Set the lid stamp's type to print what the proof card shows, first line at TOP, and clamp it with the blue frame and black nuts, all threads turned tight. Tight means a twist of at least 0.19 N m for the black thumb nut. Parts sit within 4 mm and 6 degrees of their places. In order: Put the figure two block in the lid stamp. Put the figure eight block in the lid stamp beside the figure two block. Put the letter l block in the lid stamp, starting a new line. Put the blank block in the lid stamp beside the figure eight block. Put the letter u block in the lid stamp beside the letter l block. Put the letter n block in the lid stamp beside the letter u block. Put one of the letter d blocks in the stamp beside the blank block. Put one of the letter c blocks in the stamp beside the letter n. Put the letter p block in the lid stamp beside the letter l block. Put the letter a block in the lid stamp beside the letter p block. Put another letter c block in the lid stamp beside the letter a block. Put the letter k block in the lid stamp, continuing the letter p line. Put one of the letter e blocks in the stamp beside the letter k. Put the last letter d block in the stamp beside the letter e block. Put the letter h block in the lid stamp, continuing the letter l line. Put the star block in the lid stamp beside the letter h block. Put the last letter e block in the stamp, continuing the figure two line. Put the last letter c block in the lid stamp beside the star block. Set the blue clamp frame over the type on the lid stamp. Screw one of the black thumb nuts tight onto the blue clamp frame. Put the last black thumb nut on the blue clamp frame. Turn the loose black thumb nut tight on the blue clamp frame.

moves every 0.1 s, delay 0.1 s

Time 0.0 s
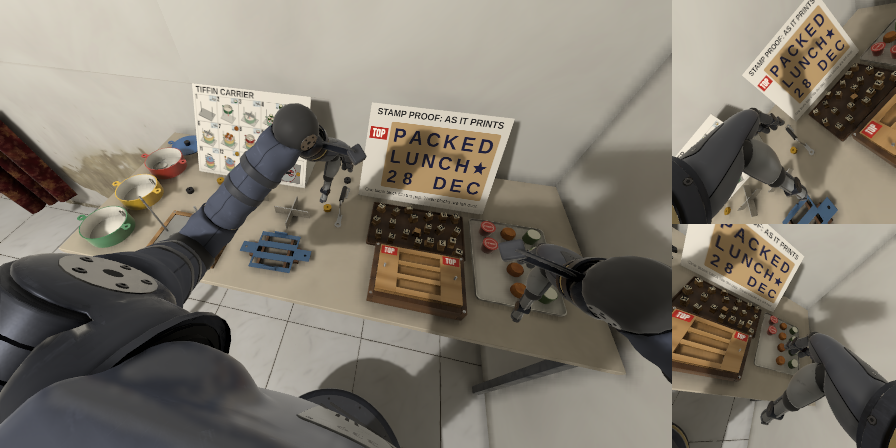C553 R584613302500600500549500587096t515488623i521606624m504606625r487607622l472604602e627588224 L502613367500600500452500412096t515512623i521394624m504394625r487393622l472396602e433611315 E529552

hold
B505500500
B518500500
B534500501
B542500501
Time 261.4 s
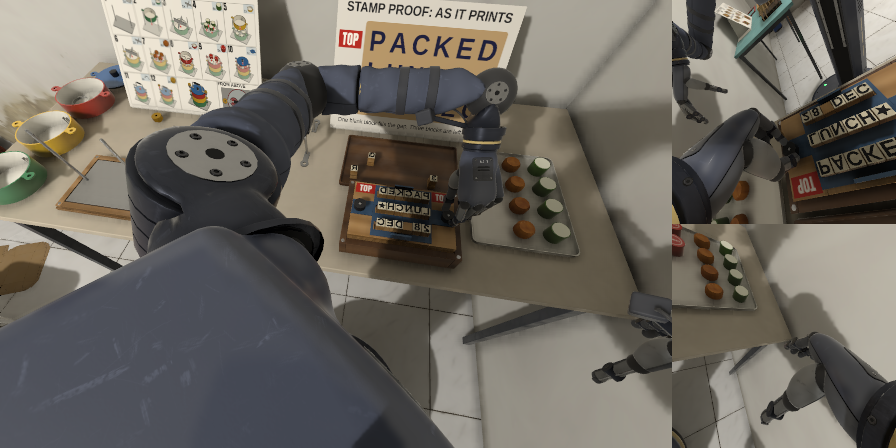C561 R607610260500600500583500556096t515488623i521606624m504606625r487607622l472604602e611585171 L561619323500600500498500600008t522469624i515437625m507455563r490457556l478458551e487576359 E556560

L498500500t500502500i500498500r500501500
Lt500503500i500497500
Lt499506500i500495500m500500502r500500502l500501501
Lt496506500i500494499m500501506r500501504l500501503
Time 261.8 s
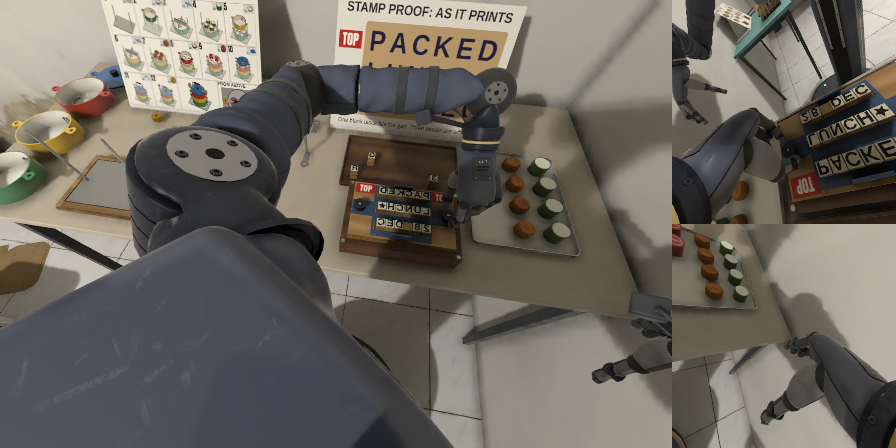C561 R607610260500600500583500556096t515488623i521606624m504606625r487607622l472604602e611585171 L560619323500600500499500600013t522472624i515433626m507455563r490459556l478459551e487576359 E556560

Lt494505501i500496500r499499505
Li500499500m499500506r500501506l501501506
Lt496501500m499500506l500500504
Lm500500502r500502503l500500503
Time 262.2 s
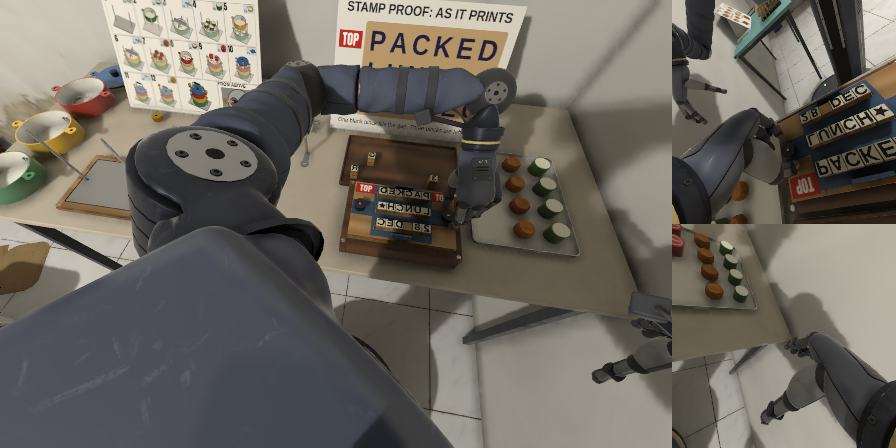C561 R607610260500600500583500556096t515488623i521606624m504606625r487607622l472604602e611585171 L560619323500600500499500600021t517478625i515428625m506456570r490459562l478460556e487576359 E556560

Lm500500502r500500502l500500502
Lm500500502r500500502
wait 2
L500492500l501501501
L500483500
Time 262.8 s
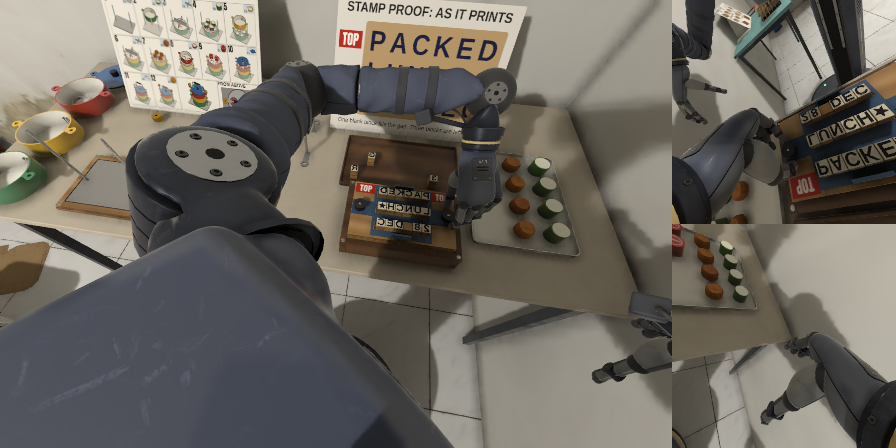C561 R607610260500600500583500556096t515488623i521606624m504606625r487607622l472604602e611585171 L560619323500600500499500600020t515478624i515428625m506457574r490460566l478460559e487576359 E556560

L500471500
L500461500
L499448500e506478505
L499440499e508474505
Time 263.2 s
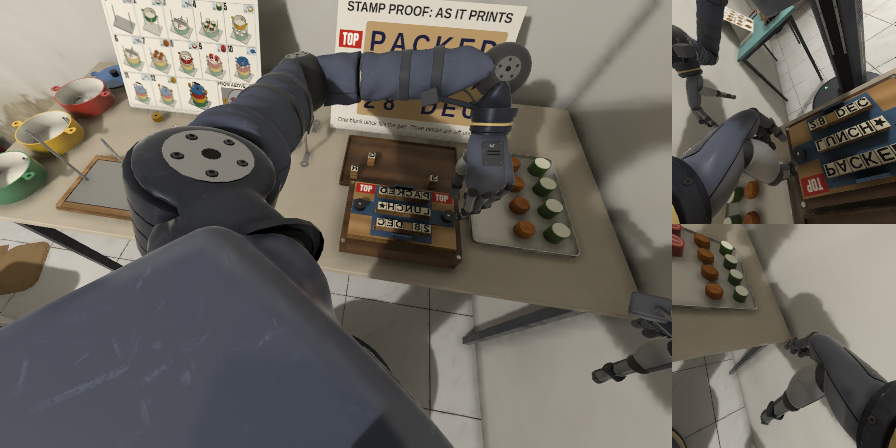C561 R607610260500600500583500556096t515488623i521606624m504606625r487607622l472604602e611585171 L560607323500600500499500600020t515478624i515428625m506457574r490460566l479461559e488572360 E556560

L500444499
L500457499
L500476500
hold
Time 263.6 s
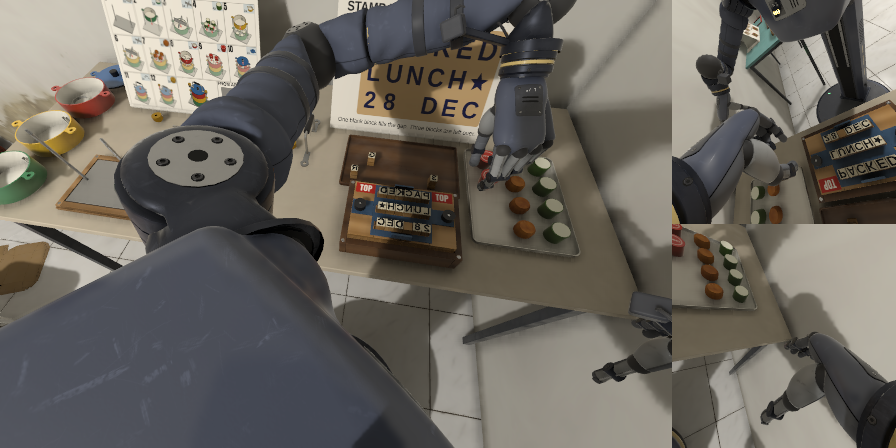C561 R607610260500600500583500556096t515488623i521606624m504606625r487607622l472604602e611585171 L560584323500600501499499600020t515478624i515428625m506457574r490460566l479461559e492562362 E556560

hold
L500500500
L500500500
hold
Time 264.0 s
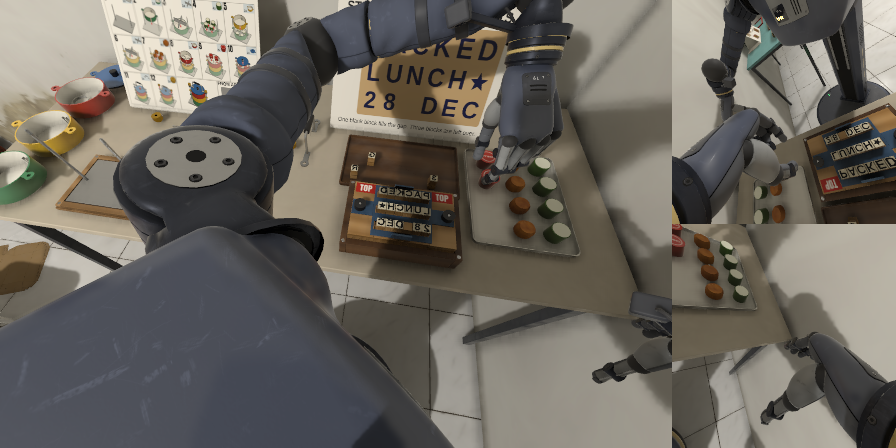C561 R607610260500600500583500556096t515488623i521606624m504606625r487607622l472604602e611585171 L560582323500600500499500600020t515478624i515428625m506457574r490460566l479461559e492562362 E556560

hold
hold
hold
hold
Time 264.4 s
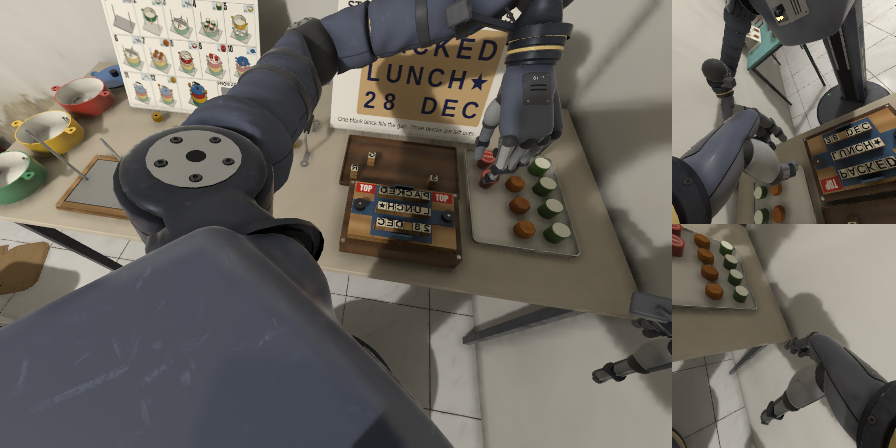C561 R607610260500600500583500556096t515488623i521606624m504606625r487607622l472604602e611585171 L560582323500600500499500600020t515478624i515428625m506457574r490460566l479461559e492562362 E556560

hold
hold
hold
hold
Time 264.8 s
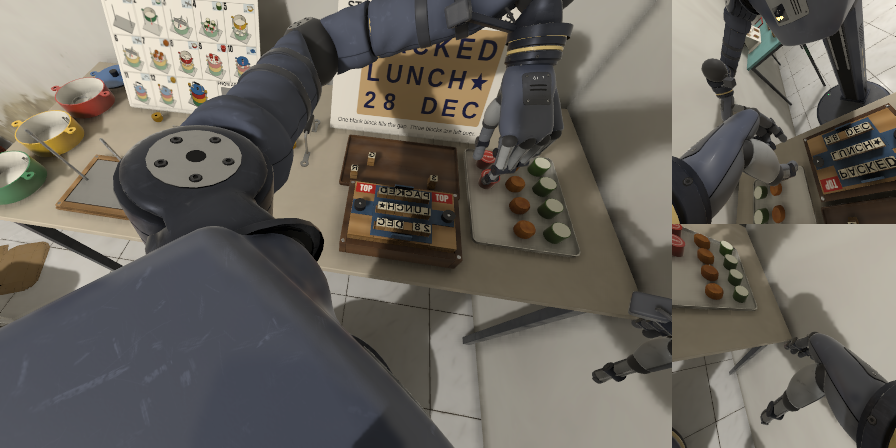C561 R607610260500600500583500556096t515488623i521606624m504606625r487607622l472604602e611585171 L560582323500600500499500600020t515478624i515428625m506457574r490460566l479461559e492562362 E556560

done
